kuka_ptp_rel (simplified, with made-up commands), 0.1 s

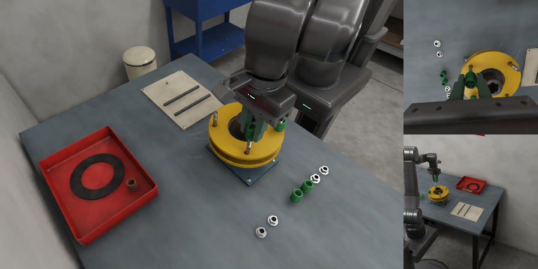R joints -20 32 81 0 67 21, 549 110 193, 0 0 -100, -1 -100 0, 23. Torso joints 493. Base. Camera 843 299 581, -41 -49 -77, -76 65 -1

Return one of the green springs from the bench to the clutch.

PTP_REL {A1 0.00, A2 0.72, A3 0.70, A4 0.00, A5 -1.42, A6 0.00}
GRIP(16.2)
